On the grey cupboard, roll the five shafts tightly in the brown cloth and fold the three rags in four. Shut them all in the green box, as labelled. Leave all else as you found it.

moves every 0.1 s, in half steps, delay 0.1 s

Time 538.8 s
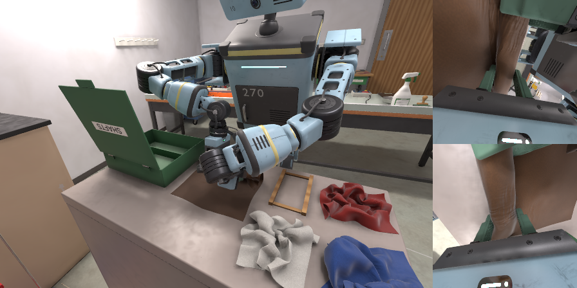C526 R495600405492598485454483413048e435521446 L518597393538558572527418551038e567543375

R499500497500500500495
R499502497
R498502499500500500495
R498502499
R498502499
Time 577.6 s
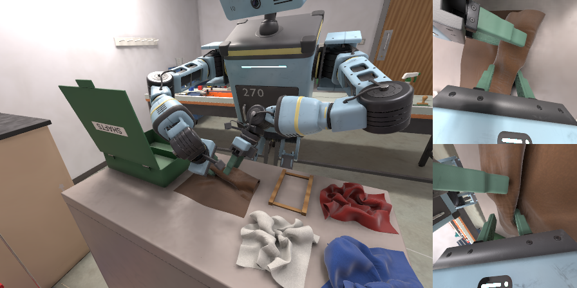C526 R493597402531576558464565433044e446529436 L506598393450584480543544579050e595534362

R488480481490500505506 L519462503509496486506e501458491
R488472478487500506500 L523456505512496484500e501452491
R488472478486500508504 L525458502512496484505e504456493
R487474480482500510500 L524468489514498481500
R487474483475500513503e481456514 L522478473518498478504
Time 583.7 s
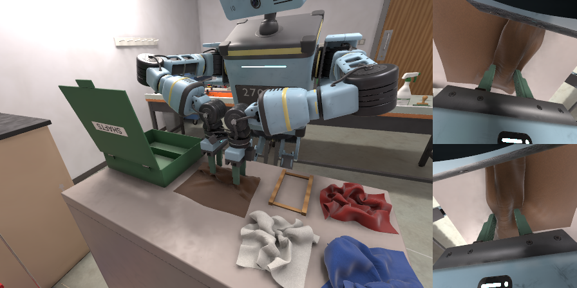C526 R494599403500600500453500412040e437514444 L514599385501600500547500588040e585524363

hold
R501502503500498500494 L500502500500500500494
R502502504 L502502501
R502504504501500498494 L502504504500500500494
R502504504501500498495 L502504504
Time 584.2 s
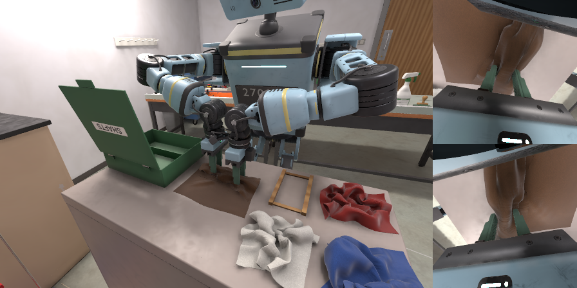C526 R495599403500600500453500412035e436514444 L515600385500600500547500588033e585524363

R501502506 L502504504500500500494
R501504506502500501494
R503504507 L502502501500498500500
R504502505500498500494 L502502501500498500494
R503502507 L501502503
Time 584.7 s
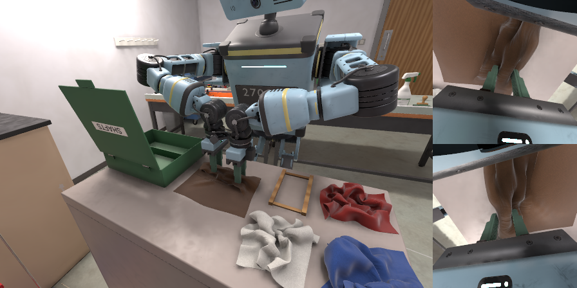C526 R495599404500600500453499412030e436514444 L515600386501600500548500588030e585524362

R505504508501498498494 L501504503500498500494
R505504508 L502504501
R506502509 L502502501
R506504509 L502502501
R505504508 L502504501
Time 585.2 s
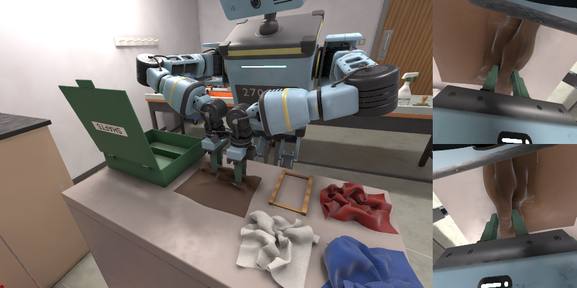C526 R495599405500600499452499412030e436514444 L516600387501600500548500588029e585524362

R505504508 L500504500
R505504508 L502502501
R506504509 L502504501
R506504509 L500504500
R504504509 L501502503
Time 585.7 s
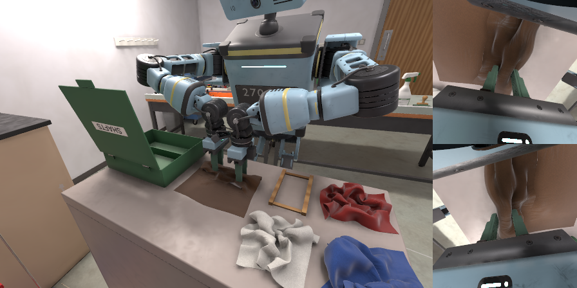C526 R496599406500600499452499412030e436514444 L516600388501600500548500588029e585524362

R504504509
R505504508 L500504500
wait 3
L499502497
hold
hold
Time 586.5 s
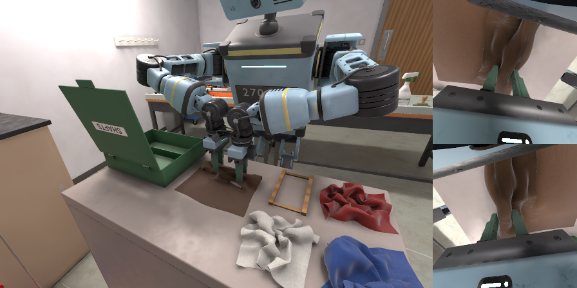C526 R496599406500600499452499412030e436514444 L517600389501600500548500588029e585524362

R504500505499498502500 L500498500495498504500
R505496508493496503500 L502494501491498506500
R506492506492496505500 L502490501489498507500
R504490505492496505500 L500490500489498507500
R505494508491496504500 L501492503489498507500
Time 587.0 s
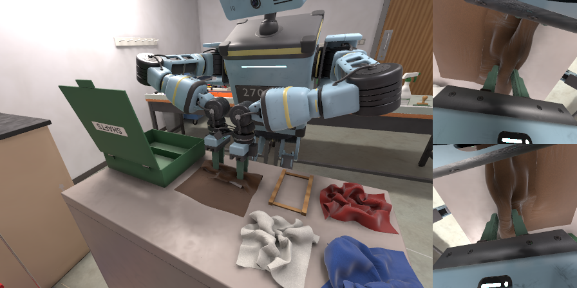C526 R497597407496600494453493412030e436513444 L517599390496600494547507588029e586523362

R505496510491498504500 L503494507489498507500
R507498511491498506500 L504496509489498507500
R509498513491498506504 L504496509489498507504
R509498513491498504500 L505496508489498507500
R506496513491498504500 L502496508489498507500
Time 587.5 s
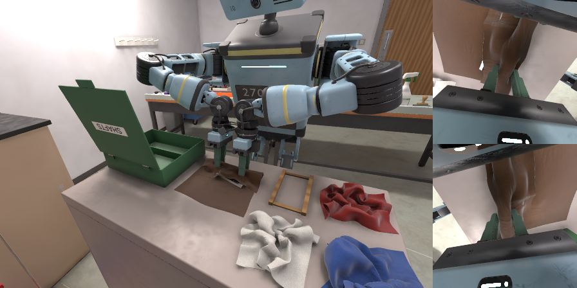C526 R498597409492598484454482413029e437512444 L519598393491598484546518587028e586522362

R506498513491498506500 L502496508489498507500
R507498511492498505500 L505496508490498505500
R506498509496498502500 L502496504493498503500
R504498505499498502504 L498496499496498502500
R502500504500498500500
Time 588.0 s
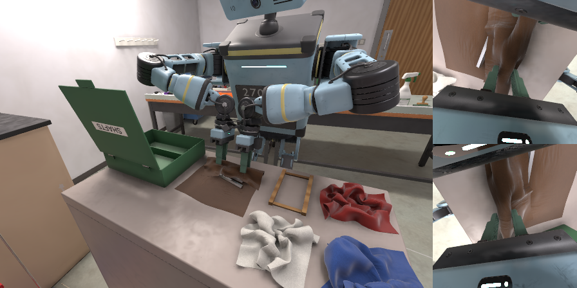C526 R499597411488597478455475414028e437513443 L520598395488597478546525585028e585522362

hold
hold
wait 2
L498500496
R504504505503498499500 L498502499500498500500
R505508508504498498500 L500504500501498498500
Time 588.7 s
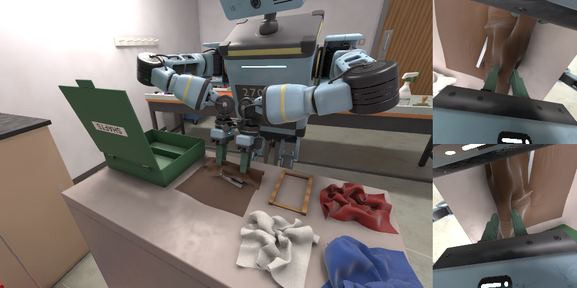C526 R499597411488597478454475415028e437513443 L520598396488597478546525585028e585523362

R505508508504498498500 L500504500503498499500
R505506508506498499500 L498504499
R505506508506498499500 L498504499502498501500
R505508508504498498500 L500506500501498498500
R506508509504498498500e502498497 L500504500501498498500
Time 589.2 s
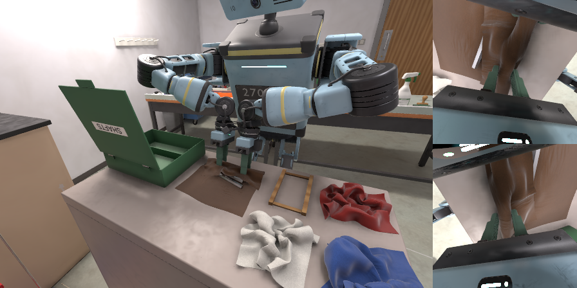C526 R499599412490598481454478414028e437515443 L521600397490598481546522586028e585524363

R505506508 L498502499
L498500496
Le501494498
hold
hold
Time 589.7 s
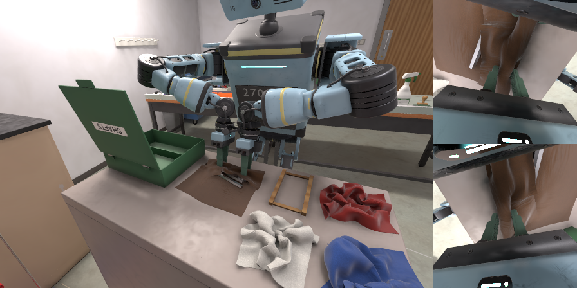C526 R499600413490598481454478414028e438514442 L521601397490598481546521586028e584524363

R500500500500500500500 L500500500500500500500
hold
L498498499500498500504
R501500503500498500504
R500500500500500500500 L500500500500500500500
hold
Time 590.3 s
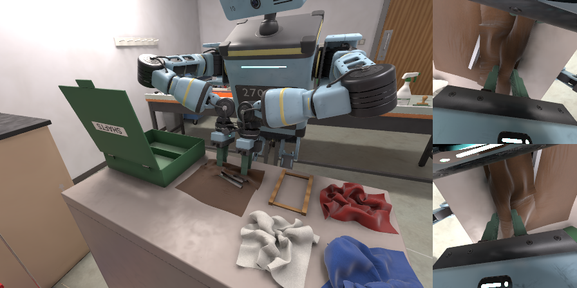C526 R499600412490597480453478414027e438514442 L521601397491598482547520586027e584524363

hold
L499498497500498500504
hold
R501500503500498500510 L498498496499498502510
R501500503500498500507 L498498496499498502507
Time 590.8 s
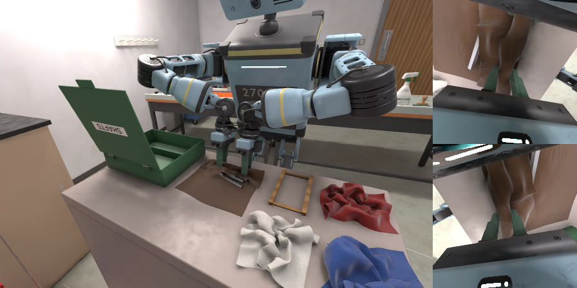C526 R499600412490597480453478415027e438515443 L521601398491598482547520586029e584524363

hold
L500500500
hold
hold
R500500500500500500506 L500500500500500500506
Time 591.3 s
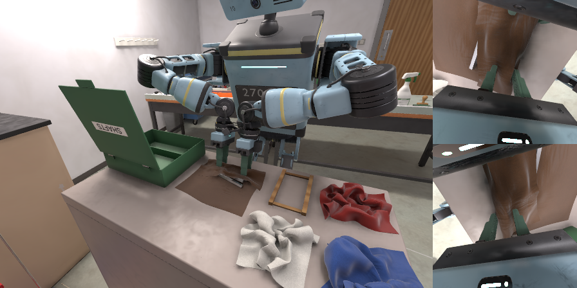C526 R499600412490597480453478414034e438514443 L521601397491598482547520586034e584524363

hold
hold
hold
R502492501506498499500 L500490500
R504476505509496496500 L498472496503498499500
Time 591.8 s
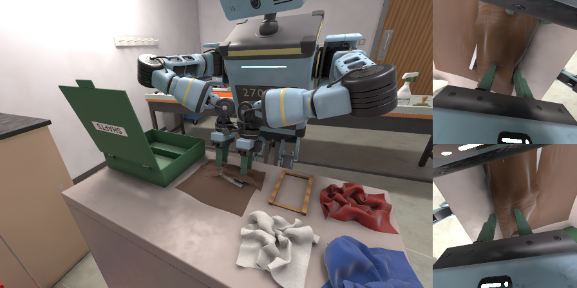C526 R499600413490598481453478414040e438514443 L521601397491598482547520586040e585524363

R506464506510496495504 L498458496507496497504
R504462505510498495500 L500456500509498496500
R502468497509500496517 L501460487509500496500
R505482482509500496500 L503466454509500496500
R508496469508500495519 L505468428508500495500
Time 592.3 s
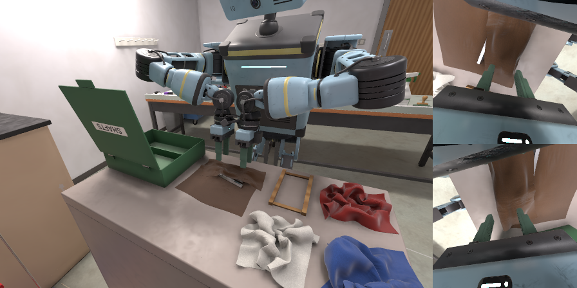C526 R500591413494599490455488412061e437509444 L521590395494599488546513588044e590518361

R510502466508500495500 L504468419508500495500
R509500468508500495519 L504470419508500495497e535478494
R509498468508500495500 L505470421508500495500e529480495
R507500467508500495519 L504468422507500497500e524484496
R509502468508500495500 L504470422508500495500e515490498
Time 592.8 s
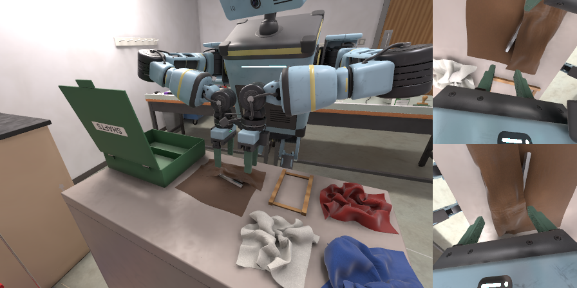C526 R503591404499600498454497411100e440511440 L523582373498600496546504589041e598513359

R507498474507500497500 L503474436507500497500e507490500
R504500486 L501488468
hold
R499500502
hold
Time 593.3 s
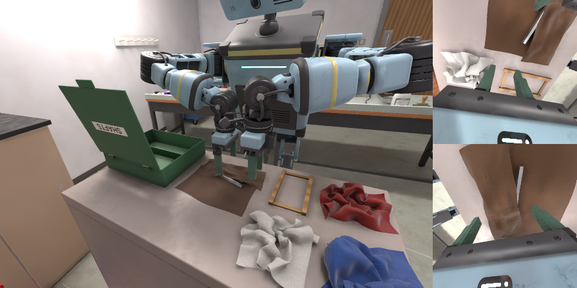C526 R504591399501600502454502411109e443511438 L523577362499600500546500589041e600512359

hold
R504504498 L478522498
R508508498497502501500 L453544496
R511512498 L443554497
R511510498 L444550495498502499500
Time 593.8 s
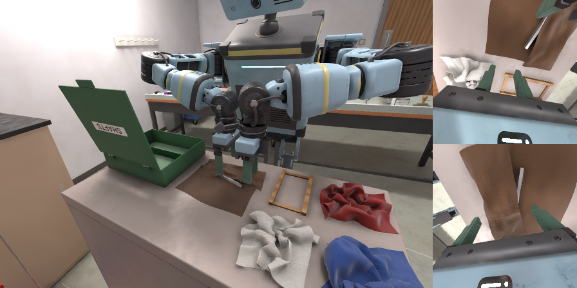C526 R505592399500600501454501411109e444512437 L517584361499600500546500589041e591517360

R511510498 L446550496
R511512498497502501500 L447550497500500500500
R507520497e510506492 L466544498
R503528499500500500500e506510494 L485538498
R502532501 L492536497
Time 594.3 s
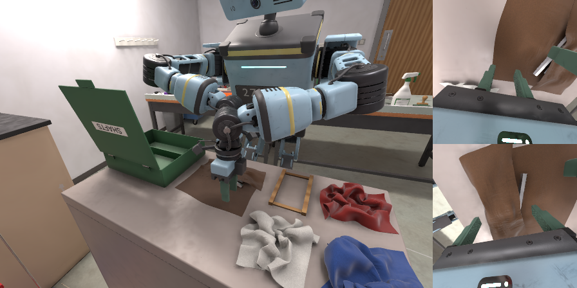C526 R507596398500600499453499412109e446514435 L505597360501600500547500588041e579525365

R502532501 L493534500e489514507
R498518499 L496520500
hold
hold
hold
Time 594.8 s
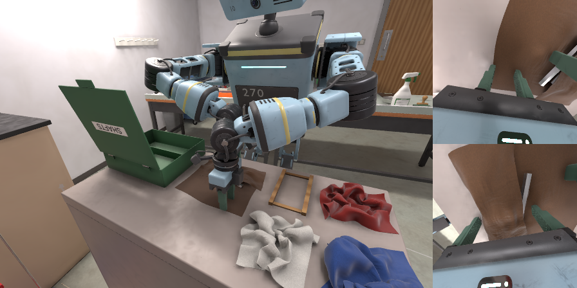C526 R508601398500600500453500412109e446517434 L503602360500600500547500588041e577527366

R503500507
R507500511
R508500514 L502500501
R508500514
R506500513
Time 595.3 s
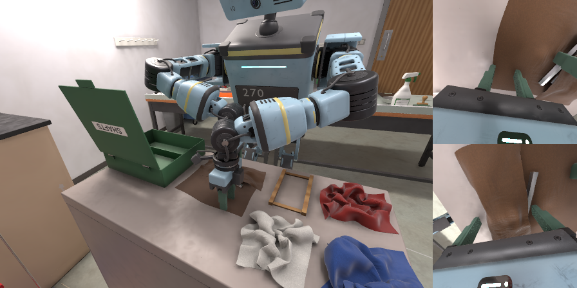C526 R509601401500600500453500412109e446517435 L504602360500600500547500588041e577527366

R506500513
R509500513
R507500511 L502500501
R505500508
hold
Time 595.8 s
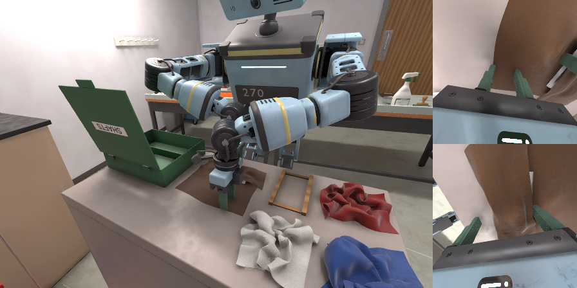C526 R511601404500600500453500412110e446517434 L504602360500600500547500588041e578527365

hold
hold
L500502500
L500504500
L499506502500502500500
L499508502
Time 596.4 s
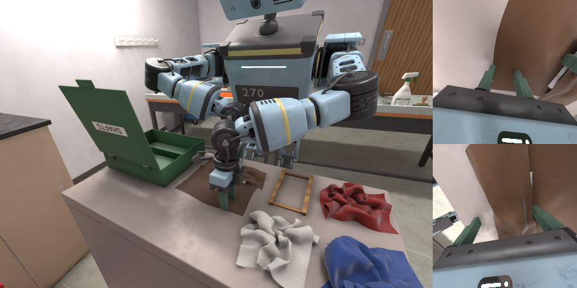C526 R511601404500600500453500412110e446517434 L504603360500600500547500588041e578527365

L500508500500500500497
hold
hold
hold
L502508501500500500497
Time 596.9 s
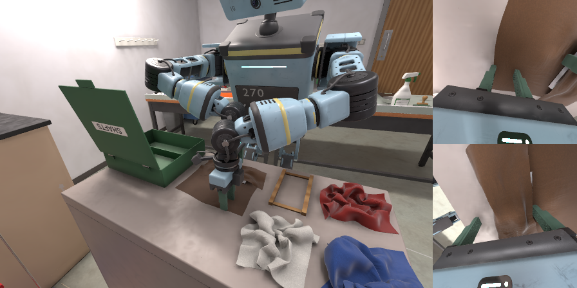C526 R511601404500600500453500412110e446517434 L504603360500600500547500588038e577527366

L502506504
L504506505500500500495
L504508505
L502506504501500498496
L504506505
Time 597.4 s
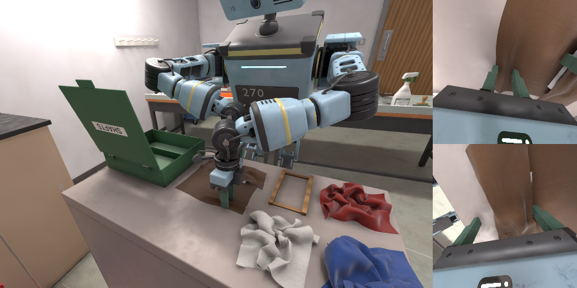C526 R511601404500600500453500412110e446517434 L504603361500600500547501588027e578527365

L504508505500500500496
L504508505
L504506505500500500496
L504506505
L504508505501500498495
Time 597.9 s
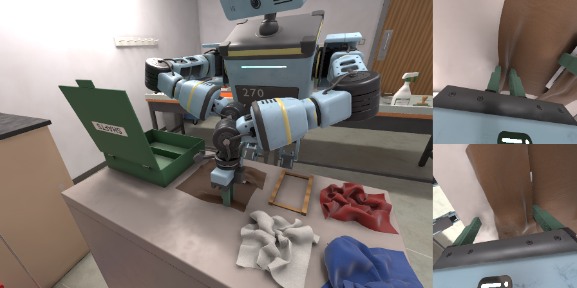C526 R511601404500600500453500412110e446517434 L505603362500600499547501588019e579527365

L504508505
L504506505500500500497
L505506508
L504508505501500498497
L504508505
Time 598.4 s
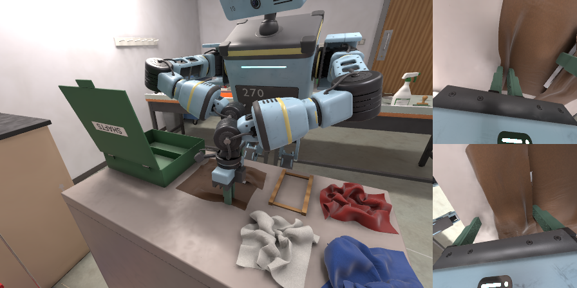C526 R511601404500600500453500412110e446517434 L505603363500600499547501588008e579527365

L504506505500500500497
R500500500 L504508505
L504508505
hold
L504506505
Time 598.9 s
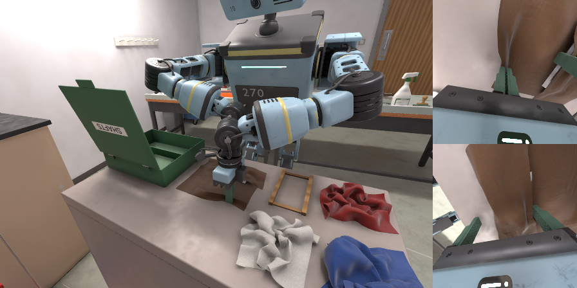C526 R511601404500600500453500412110e446517434 L506603364499600499547501588002e580527365

hold
hold
L502508501
hold
hold
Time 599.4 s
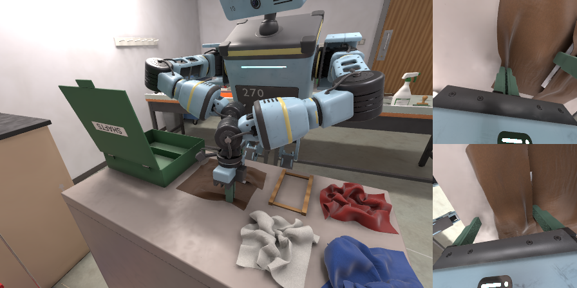C526 R511601404500600500453500412110e446517434 L506603364499600499547501588002e580527365

R501500503500500500494
R502500504500500500488
R503500507
R503500507500500500493
R503500507
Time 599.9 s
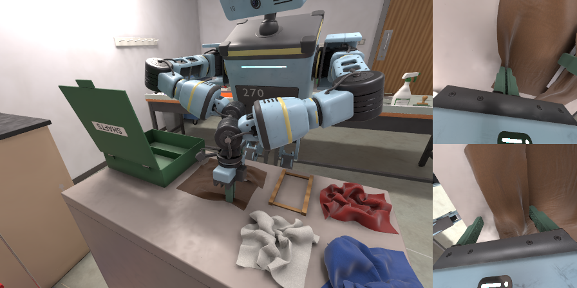C526 R511601405500600499453499412091e446517434 L506603364499600499547501588002e580527365

R503500507503500499494
R503500507
R504500505500500500493
R506502506
R503502507500500500493
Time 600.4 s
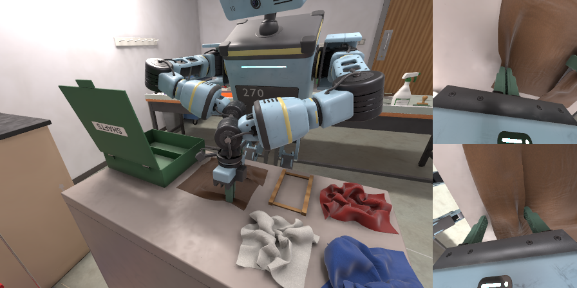C526 R512601407500600500453500412079e447517434 L506603364499600499547501588002e580527365

R503500507
R502500504
hold
R502500501
hold
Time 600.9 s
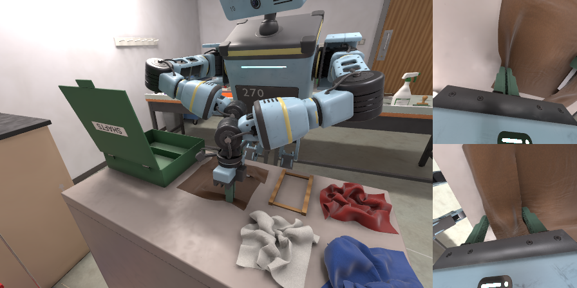C526 R513601408500600500453500412072e447518434 L506603364499600499547501588002e580527365

hold
R501500503500500500495
R502500504500500500491
R502500504
R502500504501500498493
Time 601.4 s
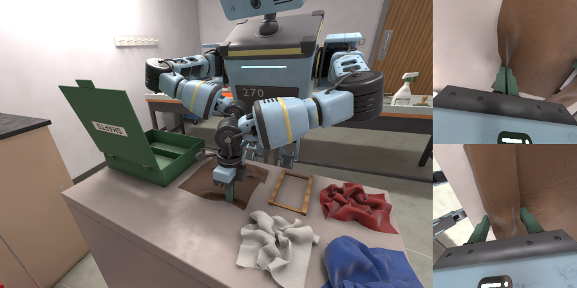C526 R513601408500600500453500412065e447518434 L506603364499600499547501588002e580527365

R502500504
R502500504500500500490
R501500506
R501500506500500500487
R502500504
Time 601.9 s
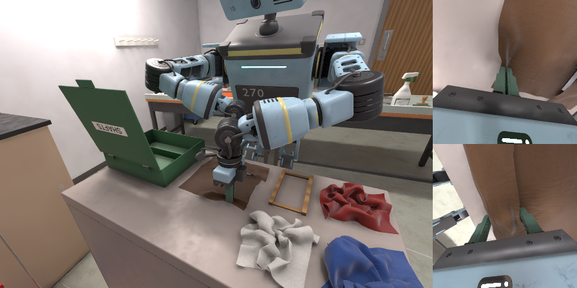C526 R514601409500600500453500412062e447518434 L506603364499600499547501588002e580527365

R502500504503500499482
R503500507
R503500507500500500478e504494498
hold
R502500504
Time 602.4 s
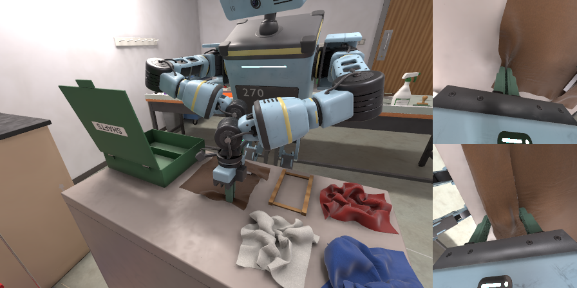C526 R514601410500600500453500412062e447517434 L506603365500600499547501588003e580527365

hold
R502500504 L502508501501500498500
hold
hold
hold
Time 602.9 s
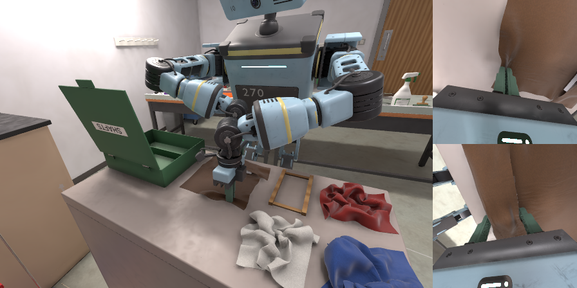C526 R514601411500600500453500412062e447517434 L506603365500600500547500588003e580527365

hold
R498498496
R495494492
R492492486
R492492486
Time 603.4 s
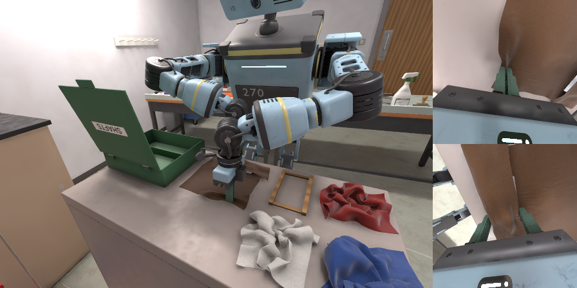C526 R514600409500600500453500412061e447516434 L506603365500600500547500588002e580527365

R492490486
R492490486
hold
R496508495500500500500
R498512499501500498497
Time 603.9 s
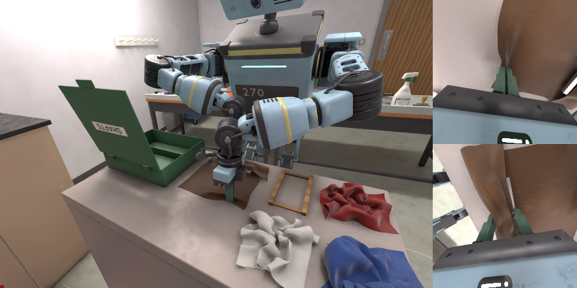C526 R512599407500600501453501412040e446515435 L506603365500600500547500588002e580527365

R499502497500500500490
R500500500
R500500500500500500510
hold
hold
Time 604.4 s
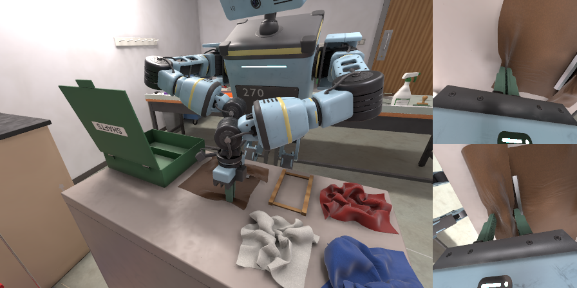C526 R512599407500600500453501412040e446516435 L506603365500600500547500588002e580527365

L500500500
hold
hold
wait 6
R500500500500500500497
hold
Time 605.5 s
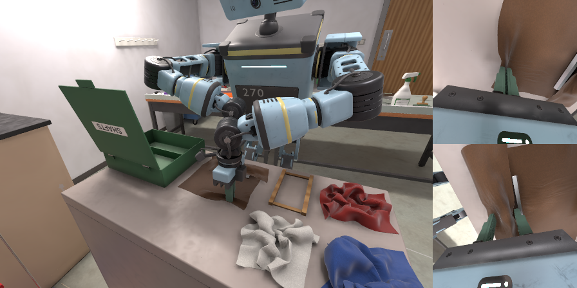C526 R512599407500600500453501412040e446516435 L506603365500600500547500588002e580527365

hold
hold
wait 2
R500490500500500500508
R498482499499500502527
R499488497
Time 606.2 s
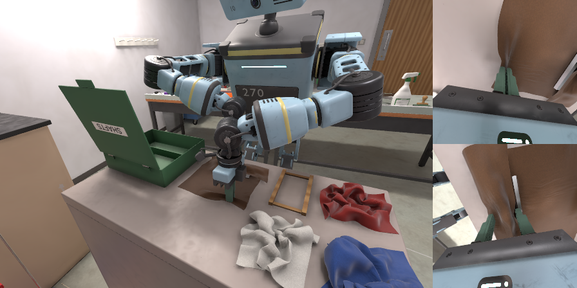C526 R512597407500600500453500412059e446514435 L506603365500600500547500588002e580527365

hold
hold
R498500499500500500519
hold
hold
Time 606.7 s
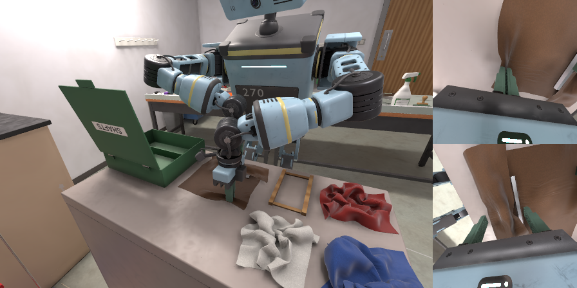C526 R512596406500600500453500412083e446514435 L506603365500600500547500588002e580527365

R500502500
R500502500500500500519
hold
R498502499
hold
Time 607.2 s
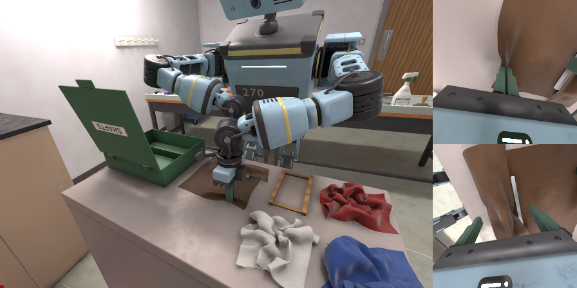C526 R512597406500600500453500412102e446514435 L506603365500600500547500588002e580527365

hold
R500508500
R500518500
R500524500
R501522498500500500496
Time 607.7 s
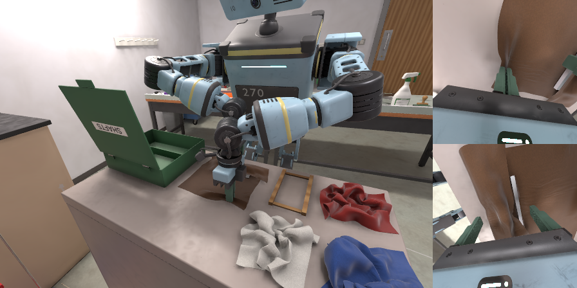C526 R512600406500600500453500412102e446517435 L506603365500600500547500588002e580527365

R502512501
R502504504500500500496
R502500504
R502500504500500500496
R502500504
